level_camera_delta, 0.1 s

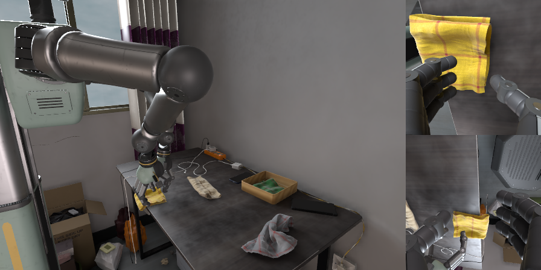R -190 391 737, -1 95 32, -82 17 -54, 60, tips 0 -39 145, 23 38 147, 0 38 147, -23 37 147. L -219 467 954, -18 98 -8, 91 19 37, 43, tips 0 31 145, 23 -29 146, 0 -30 146, -23 -30 147. Base. Camera 1255, -1 23 97, 100 4 0

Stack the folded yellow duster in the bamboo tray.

R500500500500500500501t500500500i500500500m500500500r500500500 L499481500502500495501t500500500i500500500m500500500r500500500 B500500500
